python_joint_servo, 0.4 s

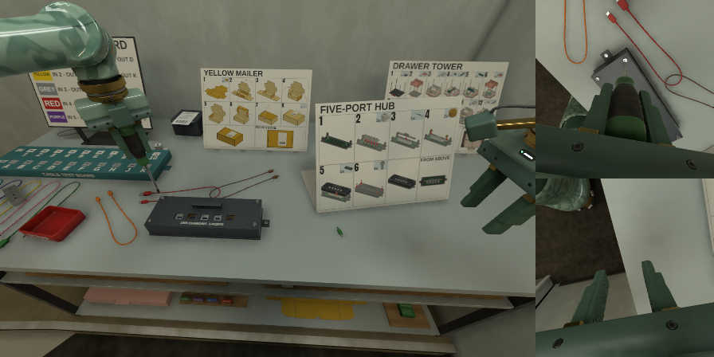R joints 125 71 -93 125 -117 129 -80, 377 -314 230, 0 -1 -100, 100 -1 0, 39. L joints 129 48 -114 86 144 -109 112, 540 318 212, 0 1 -100, 68 -74 -1, 29. Torso joints 284. Base. Camera 171 4 475, 74 4 -68, 5 -100 0
right.servo_j([2.176, 1.242, -1.615, 2.179, -2.051, 2.253, -1.402])
right.gripper.move(0.039)
left.servo_j([2.246, 0.837, -1.994, 1.507, 2.511, -1.908, 1.954])
left.gripper.move(0.029)
torso.move(0.284)
base.move(0.000, 0.000, 0.000)

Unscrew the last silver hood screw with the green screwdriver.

right.servo_j([2.176, 1.243, -1.615, 2.179, -2.051, 2.253, -1.403])
left.servo_j([2.153, 0.871, -1.799, 1.523, 2.527, -2.076, 1.247])
left.gripper.move(0.019)
